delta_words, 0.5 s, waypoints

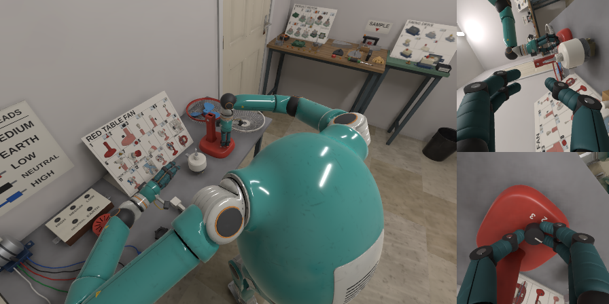R -7 739 803, -8 100 1, 19 3 -98, 21, tips 0 -19 145, 12 18 146, -12 20 146. L -190 619 506, 52 0 85, -30 94 18, 36, tips 0 27 145, 12 -26 146, -12 -26 147. Base. Camera 796, 2 71 70, 100 -2 0

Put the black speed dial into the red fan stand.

R down 2 away 1 close 15t500526488i500478491m500476490 L right 0 tipaway 0 open 1t500500500i500500500m500500499 B500500500
